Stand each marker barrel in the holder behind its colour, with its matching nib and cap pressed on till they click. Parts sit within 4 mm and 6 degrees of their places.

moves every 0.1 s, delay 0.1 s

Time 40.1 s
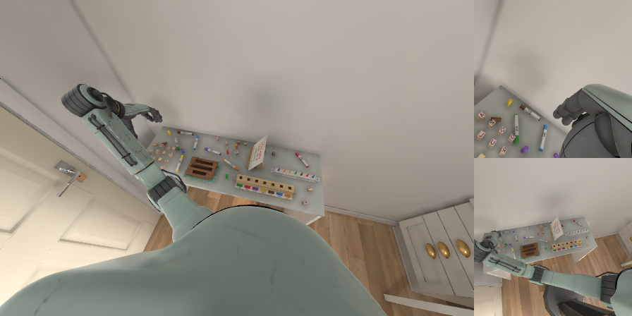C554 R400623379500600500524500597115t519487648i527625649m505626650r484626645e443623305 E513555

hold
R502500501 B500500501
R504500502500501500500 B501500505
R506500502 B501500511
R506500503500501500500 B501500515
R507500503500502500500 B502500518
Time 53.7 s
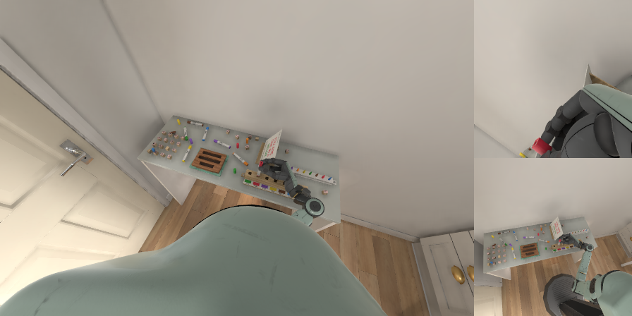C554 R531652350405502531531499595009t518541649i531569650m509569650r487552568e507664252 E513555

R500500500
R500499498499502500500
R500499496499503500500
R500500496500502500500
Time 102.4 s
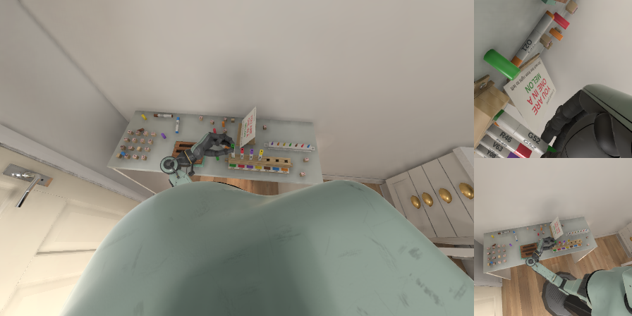C561 R493651349600500491509500600009t518541649i531569650m507568650r487552568e486662258 E467562

hold
hold
R500499500499500500500
R500498500
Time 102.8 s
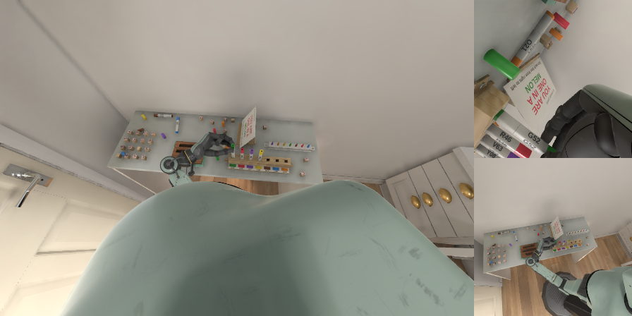C561 R493651349600500491509500600009t519541649i531569650m507568650r487552568e486662258 E467562

R500497500
R500496500
hold
hold
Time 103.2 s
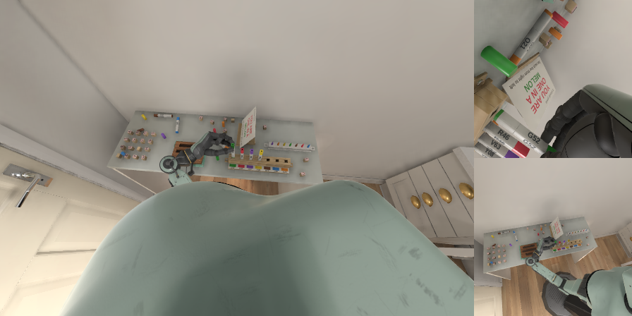C561 R493649349600500491509501600009t519541649i531569650m507568650r487552568e486662259 E467562

hold
R499500500499500501500
R499501500498499501500
R500502500498499501500
R500503499
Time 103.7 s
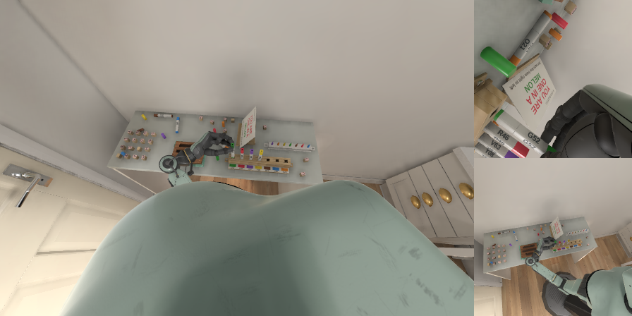C561 R493650349600501492508502600009t519541649i531569650m507568650r487552568e486662259 E467562

R500502499
R500502500
R500503500
R500504500
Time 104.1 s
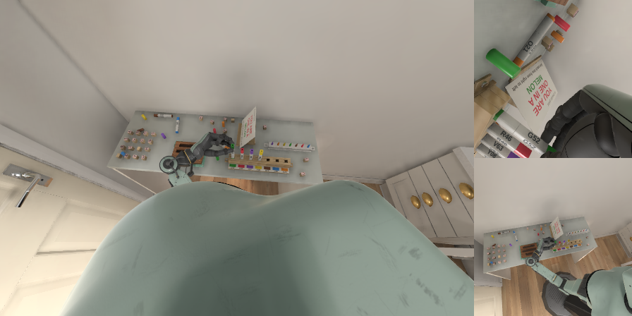C561 R493651349600501492508503600009t519541649i531569650m507568650r487552568e486662258 E467562

R500504500
R500505500
R500506500
R500505500
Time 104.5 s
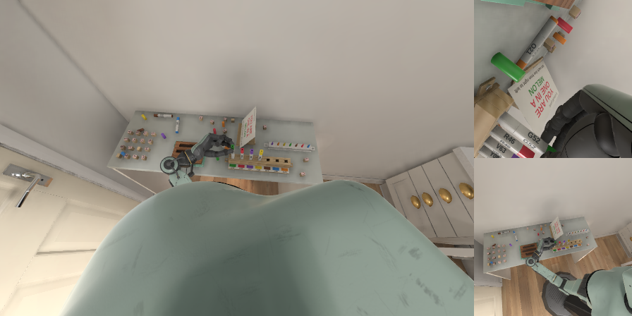C561 R493653349600501492508503600009t519541649i531569650m507568650r487552568e486662258 E467562

R500505500
R500506500
R500506500
R500506500
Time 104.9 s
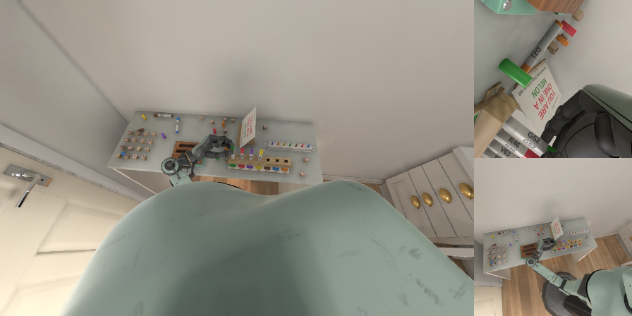C561 R493655349600501492508503600009t519541649i531569650m507568650r487552568e487662258 E467562

R500505500
R500505500
R500505500
R500504500
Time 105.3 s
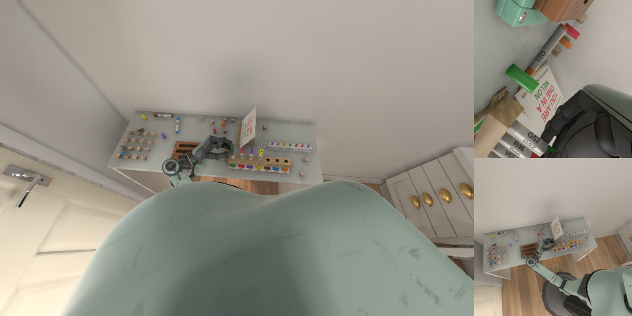C561 R493658349600501492508503600009t519541649i531569650m507568650r487552568e487662257 E467562

hold
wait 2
Rt501510497i499495498m500495498
Rt499500500i500499500m500499500
Rt500499500i500501500m500501500
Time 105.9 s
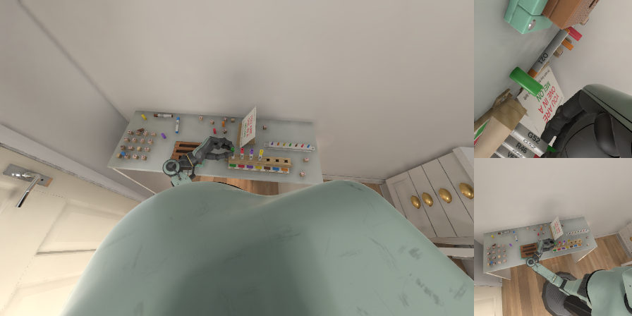C561 R493659349600501492508503600009t519540649i531569650m507569650r487552568e487662257 E467562

hold
Rt500500499i500501500m500501500
Ri500501500m500501500
Rt500496500i500505500m500506500r500500501
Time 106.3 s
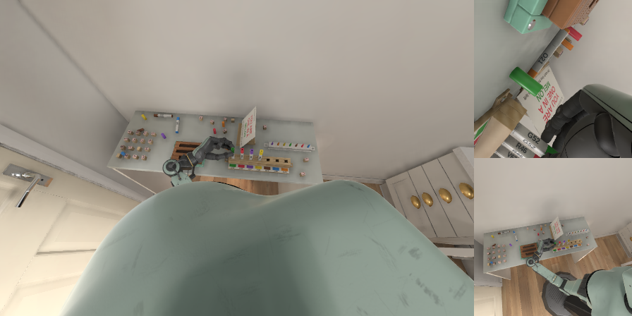C561 R493659349600501492508503600013t519538649i531571650m508570650r487552568e487662257 E467562

Rt501495500i500506500r500498505
Rt501498500i500504500r500499506
Rr500499506
Ri499500500r500499506
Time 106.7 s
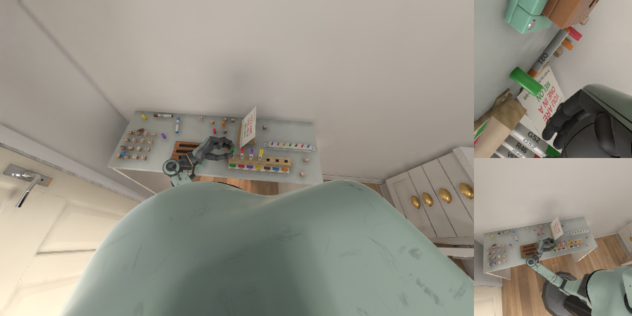C561 R493659349600501492508503600023t519534649i531576650m508576650r487550572e487662257 E467562

R500499500t500501500r500498505
R498498500r500499504
R495495500
R489491502
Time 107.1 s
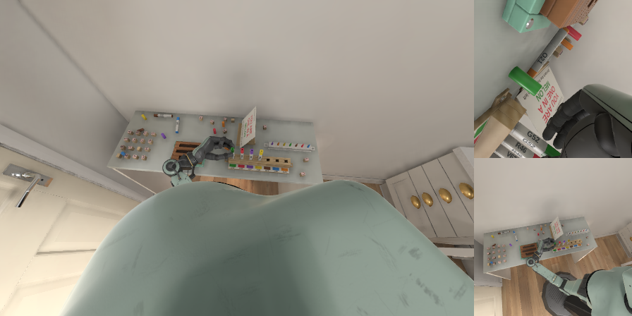C561 R492658349600501492508503600022t520536649i530576650m508576650r487548579e487662257 E467562

R481486504
R472486510501500503500
R464490519502500507500
R461494526505500513500
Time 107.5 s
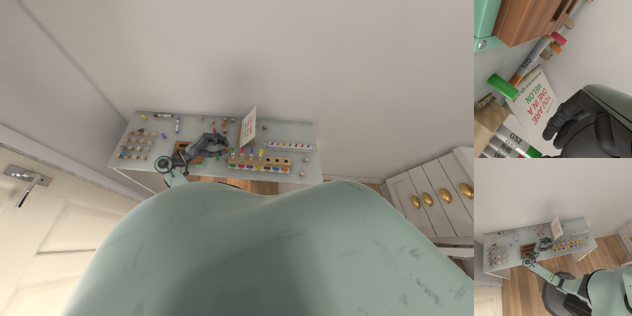C561 R484653351600503492508503600021t519536649i530576650m508576650r487549580e481661263 E467562

R463496527507500519500
R466497525509500523500
R467497524509500524500
R467497524509500524500
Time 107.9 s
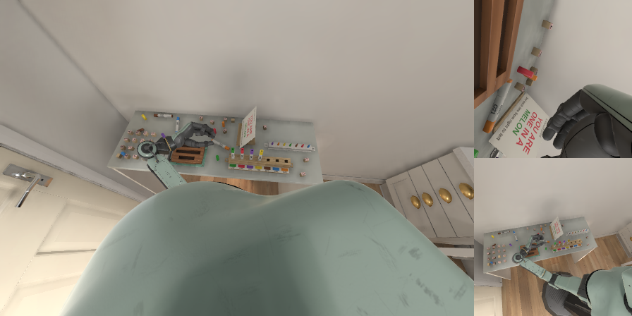C561 R468653363595529494508495600021t519536649i530576650m508576650r487549580e469656275 E467562

R468498524509500524500
R469499524510500524500
R469499523510500524500
R470499523509500524500
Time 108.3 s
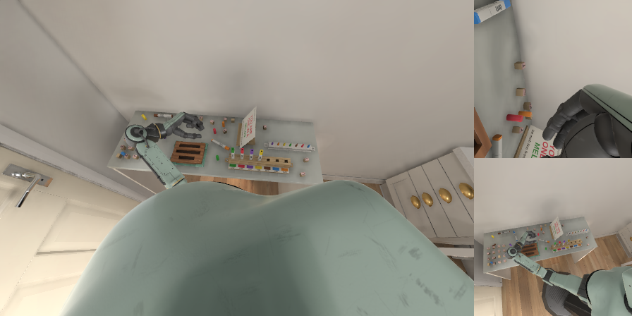C561 R453653374579561500513484598021t519536649i530576650m508576650r487549580e461651285 E467562

R470500523509500524500
R470501523510500523500
R470502523510500524500
R471502523510499524500
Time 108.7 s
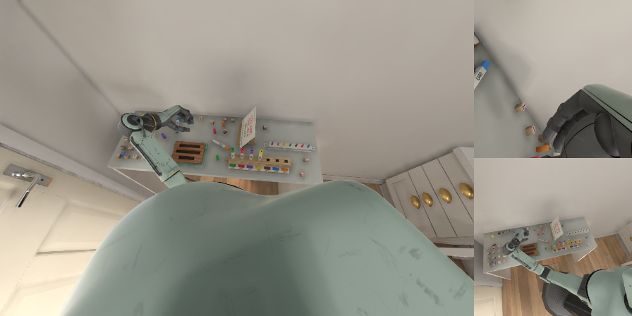C561 R438654385553584510521476595021t519536649i530576650m508576650r487549580e457647290 E467562

R471502523510499524500
R472503522510500524500
R472504522510500524500
R471505522510500524500
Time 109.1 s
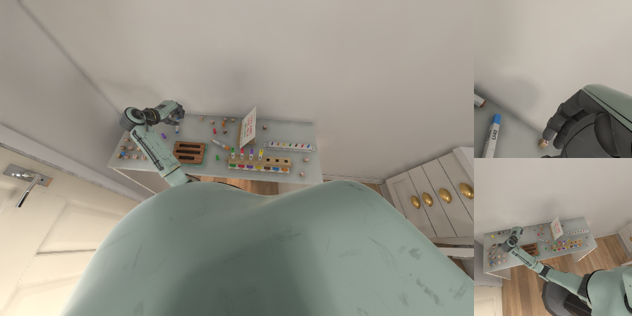C561 R423656395520595523530472591021t519536649i530576650m508576650r487549580e457646293 E467562

R471505522510500524500
R472506521510500524500
R473507521510500524500
R473508521510500525500
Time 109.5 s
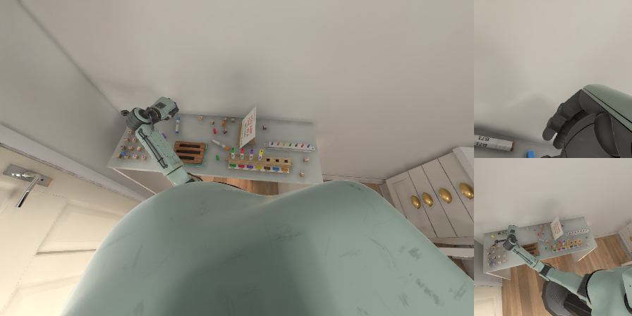C561 R409657406486592536541472587021t519536649i530576650m508576650r487549580e458646294 E467562

R472509521510500525500
R473510521511500524500
R474511520511500524500
R477514516508500519500
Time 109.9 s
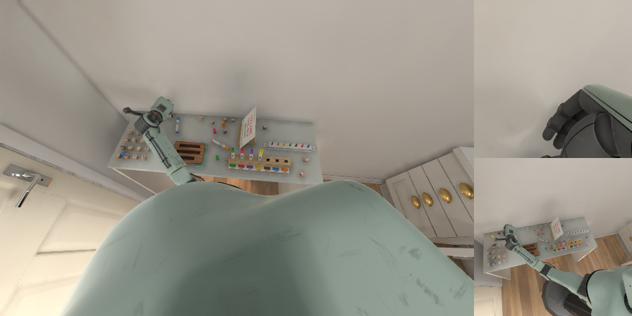C561 R395660416455575549551477583021t519536649i530576650m508576650r487549580e459646294 E467562

R482517512504500510500
R489515507502499503500
hold
R500502500
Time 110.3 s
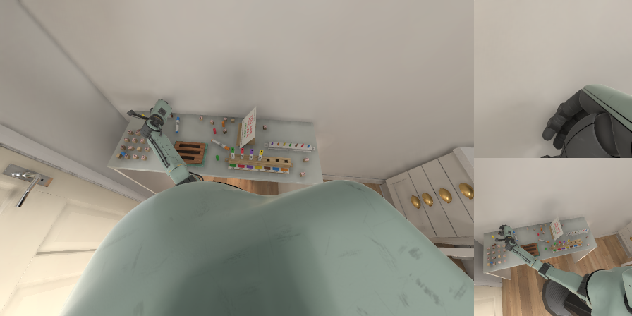C561 R386666422442561554555480581021t519536649i530576650m508576650r487549580e457644297 E467562

hold
hold
R501508500500501500500
R501516500
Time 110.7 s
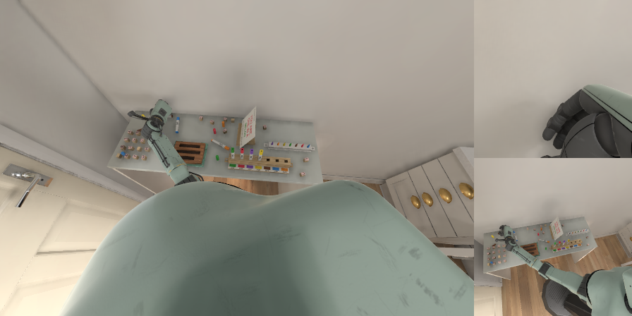C561 R386666422442561554555480581021t519536649i530576650m508576650r487549580e457644297 E467562

R501519500500501501500
R500517500
R500513500
R500509500
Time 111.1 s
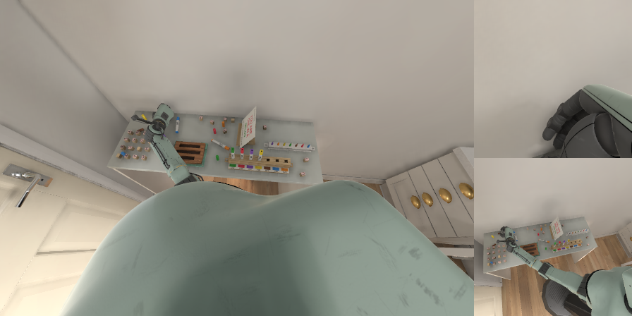C561 R387673422442561555556480581021t519536649i530576650m508576650r487549580e457644297 E467562

R500507500
R501504499
R502502494
R503502488m501500499
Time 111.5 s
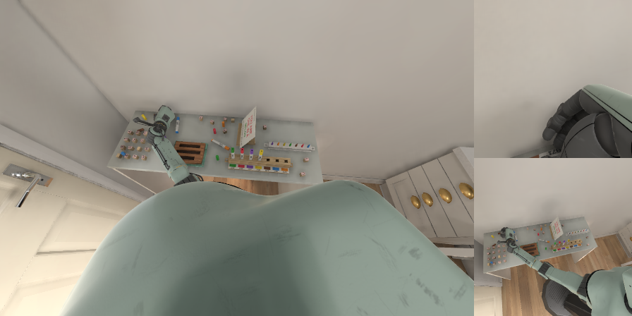C561 R387676422442560555556480580021t519536649i530576650m508576650r487549580e457644297 E467562

R503502484
R504501481
R504501480
R504501480
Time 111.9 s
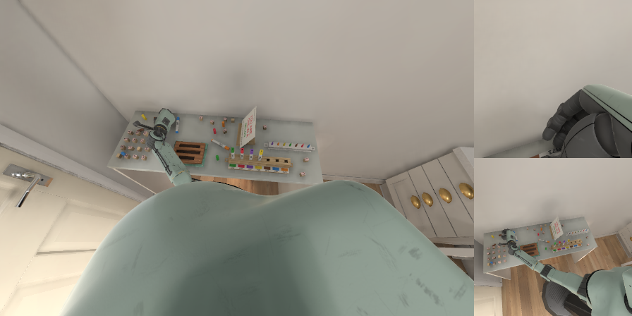C561 R388676416442561555556480580022t519536649i530576650m509577650r487549580e460648291 E467562

R503501483
R503501486m499499500
R501500492
R500499498
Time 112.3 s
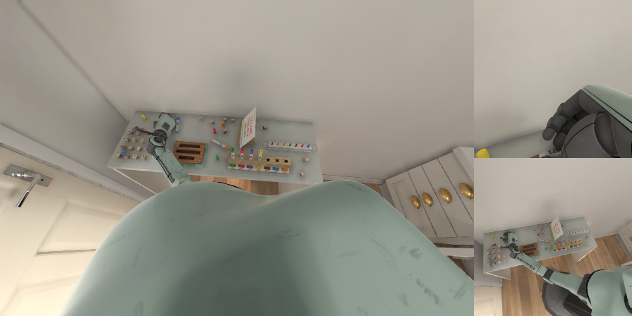C561 R390676408442561555556480580022t519536649i530576650m509577650r487549580e463652285 E467562

R500497500
R500494500
R500494500
hold
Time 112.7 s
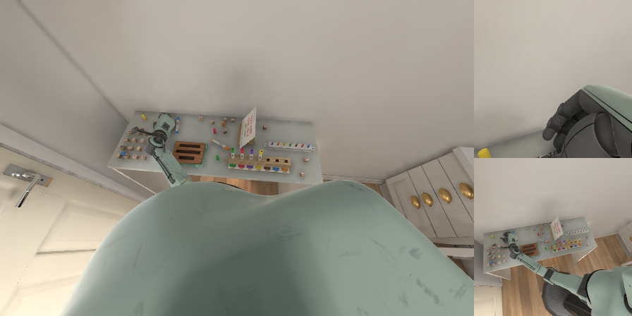C561 R390675407443561555556480580021t519536649i530576650m508576650r487549580e464652285 E467562

hold
hold
R499492501498498496500
R498485502495495491500
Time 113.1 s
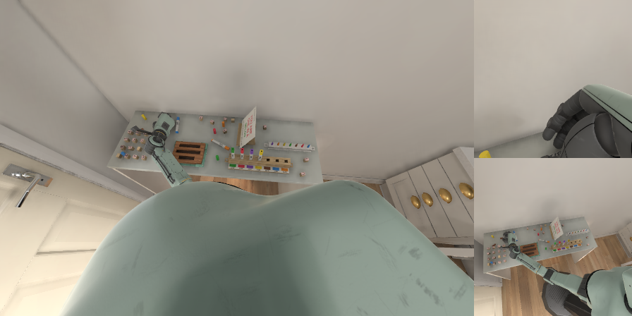C561 R390674407443561554556480581021t519536649i530576650m508576650r487549580e464652285 E467562

R496483503493492487500
R494486503491491484500
R492488504490489481500
R491491506488488479500
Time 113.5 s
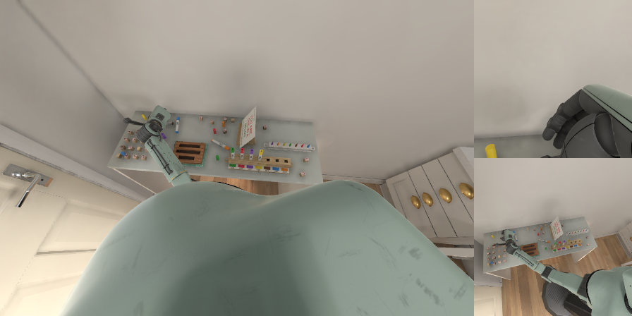C561 R388668408452578540541480589021t519536649i530576650m508576650r487549580e460648290 E467562

R490493506487487478500
R489494506487487477500
R489498506488487477500
R489501505488487478500
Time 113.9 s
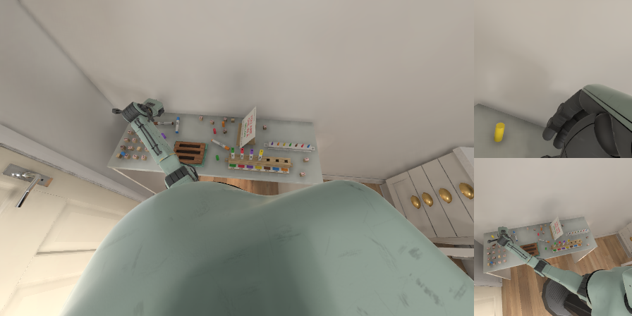C561 R384666410476596516517488598021t519536649i530576650m508576650r487549580e451637303 E467562

R491505504490489482500
R495508502493492487500
R499508500496496492500
R500503500
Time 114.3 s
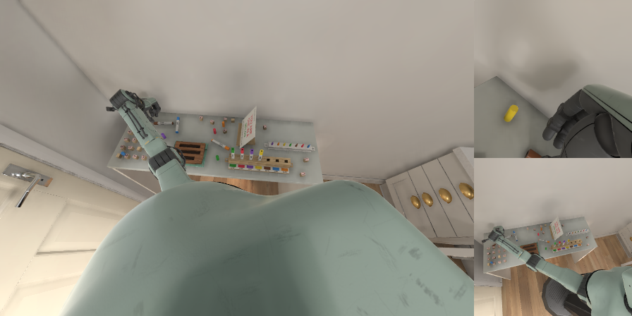C561 R383670410499600500501500600021t519536649i530576650m508576650r487549580e442622313 E467562

hold
R500500500
hold
R500503500
R499508501
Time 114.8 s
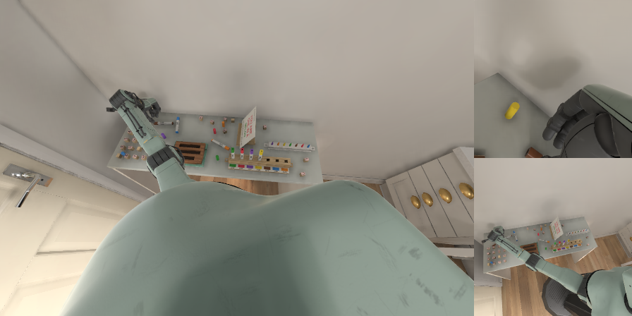C561 R383670410500600500501500600021t519536649i530576650m508576650r487549580e441620314 E467562

R499512501500499501500
R500514500
R501515500500500500500
R500514500
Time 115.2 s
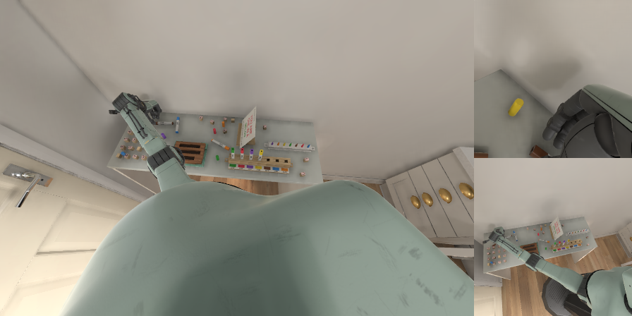C561 R382675411500600500500500600021t519536649i530576650m508576650r487549580e441621314 E467562

R500511500
R500508500
R500504500
hold
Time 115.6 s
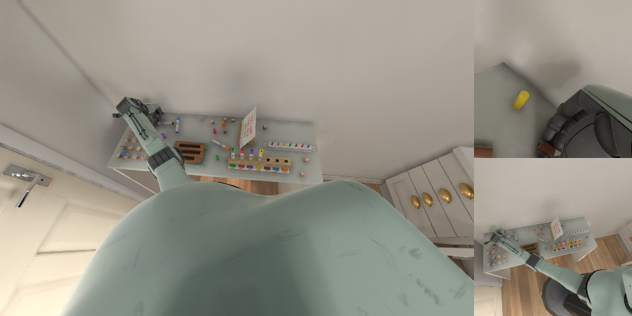C561 R382679411500600500500500600021t519536649i530576650m508576650r487549580e441620314 E467562

R500503500
Rt500502500i500497500m500499500
Rt500505500i500494500m500496500
Ri500494500m500496500
Rt501506499i500494499m500496500
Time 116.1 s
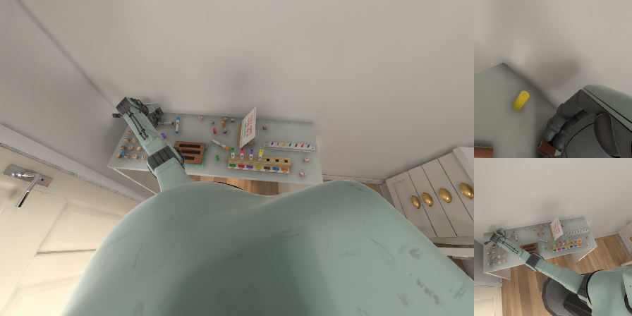C561 R382679411500600500500500600019t519536649i530573650m508574650r487549580e441620314 E467562

Rt501507499i500494499m500496500
Ri500494500m500496501
Rt501502500i500499500m501500500
Rt501511497i499496498m500497498r500500499
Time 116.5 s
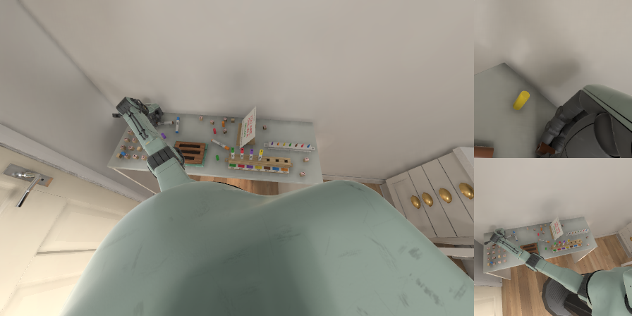C561 R382679411500600500500500600012t519538649i531568651m508570650r487549580e441620314 E467562

Rt502521493i498492496m499493495r500500496
Rt503528490i498488495m499489494
Rt503526490r500500496
Ri497488495m499489495r500500497
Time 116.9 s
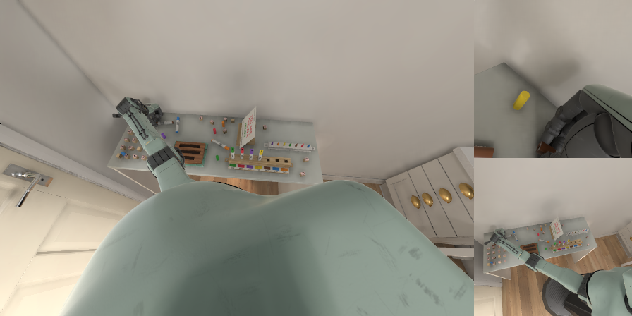C561 R382679411500600500500500600009t519540649i531568650m508569649r487549576e441620314 E467562

Rr500500497
Rr500500497
Ri498487495r500501497
R501500500t503524492m500489496r500501497
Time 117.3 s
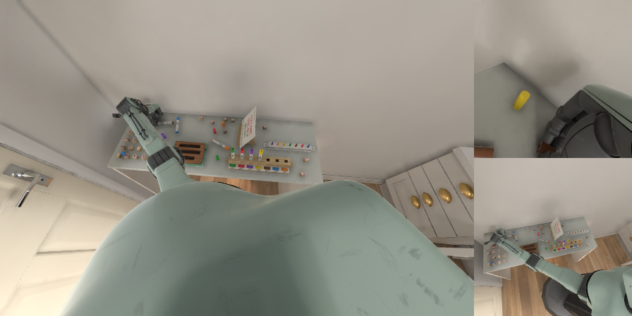C561 R382679411500600500500500600009t519541648i530568650m507569649r487549572e441620314 E467562

R501488500500500501500t503523492i498488496m500490496r500501497
R502473499500500503500t503521493
R505464495501500505500i498489496r500501498
R508463491501500506500t503520493m499491496r499502499
